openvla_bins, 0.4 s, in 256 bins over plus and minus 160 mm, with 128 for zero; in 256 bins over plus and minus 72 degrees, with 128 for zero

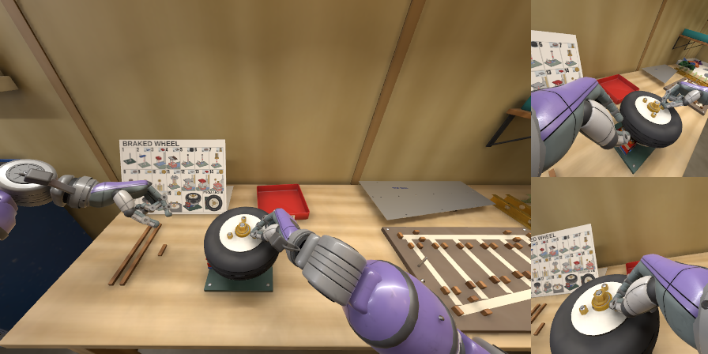R -22 139 440, -69 43 58, 24 -62 74, 0, tips 20 43 124, 18 54 124, 7 45 63, -10 43 56. L -247 94 416, 67 73 11, -43 51 -75, 9, tips 15 -30 125, 15 -64 125, 6 -44 74, -10 -40 66. Base. Head 0 34. Camera 1358, 0 -83 -56

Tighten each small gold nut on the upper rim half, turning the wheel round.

128 128 127 128 143 139 0 128 128 128 128 128 128 128 128 128 128 128 128 128 128 128 128 128 128 24 128 128 128 128 128 128 128 128 128 128 128 128 128 128 128 128 128
